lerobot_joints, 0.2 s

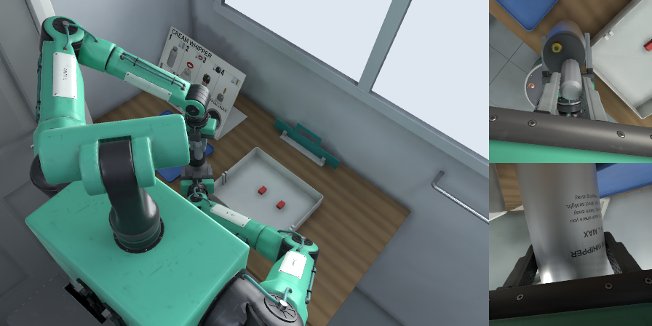R joints 46 -5 -104 75 -33 -46 97, 502 291 108, 69 66 -31, -69 72 0, 79. L joints 101 54 -121 118 85 -67 -87, 492 269 260, 0 -1 -100, 49 -87 1, 26. Torso joints 816. Base. Camera -99 -277 1270, 51 31 -80, 60 -79 7
{"right_j1.pos": 46.3, "right_j2.pos": -4.9, "right_j3.pos": -104.5, "right_j4.pos": 74.7, "right_j5.pos": -33.3, "right_j6.pos": -45.9, "right_j7.pos": 97.3, "right_grip.pos": 72, "left_j1.pos": 101.2, "left_j2.pos": 54.2, "left_j3.pos": -121.1, "left_j4.pos": 118.1, "left_j5.pos": 85.2, "left_j6.pos": -67.2, "left_j7.pos": -87.2, "left_grip.pos": 24, "t1.pos": 815.7, "forward.pos": 0.0, "left.pos": 0.0, "turn_left.pos": 0.0}

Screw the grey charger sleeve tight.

{"right_j1.pos": 46.1, "right_j2.pos": -4.8, "right_j3.pos": -104.5, "right_j4.pos": 74.5, "right_j5.pos": -34.1, "right_j6.pos": -45.9, "right_j7.pos": 97.7, "right_grip.pos": 63, "left_j1.pos": 101.6, "left_j2.pos": 53.7, "left_j3.pos": -121.9, "left_j4.pos": 118.1, "left_j5.pos": 85.0, "left_j6.pos": -66.8, "left_j7.pos": -115.9, "left_grip.pos": 0, "t1.pos": 817.0, "forward.pos": 0.1, "left.pos": 0.0, "turn_left.pos": 0.0}
